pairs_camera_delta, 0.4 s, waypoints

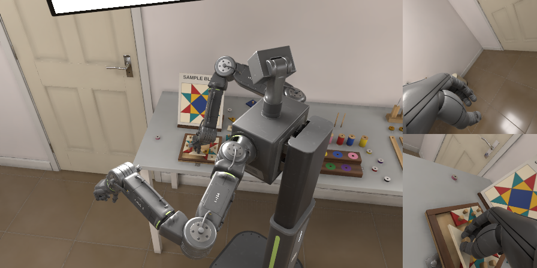R -17 78 1668, 1 76 65, -37 -60 71, 5, tips 13 30 105, 20 47 106, 6 48 106, -8 35 49, -18 34 45. L -316 225 1209, 1 76 65, 89 29 -35, 17, tips 13 -25 104, 20 -54 105, 5 -54 105, -8 -33 56, -18 -33 50. Base. Camera 1200, -1 -76 -65

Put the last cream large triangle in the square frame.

R: position x=+1 y=+11 z=+10 rotation rx=-0.1 ry=-1.5 rz=-0.9 grip=-5 thumb thumb_x=+0 thumb_y=+7 thumb_z=-3 index index_x=-1 index_y=-4 index_z=-1 middle middle_x=+0 middle_y=-4 middle_z=-2 ring ring_x=+0 ring_y=+0 ring_z=+0 little little_x=+0 little_y=+0 little_z=+0 | L: position x=+0 y=+0 z=+0 rotation rx=+0.0 ry=+0.0 rz=+0.0 thumb thumb_x=+0 thumb_y=+1 thumb_z=+0 index index_x=+0 index_y=-1 index_z=+0 middle middle_x=+0 middle_y=+0 middle_z=+0 ring ring_x=+0 ring_y=+0 ring_z=+0 little little_x=+0 little_y=+0 little_z=+0 | base forward=+0 left=+0 turn_left=+0.0
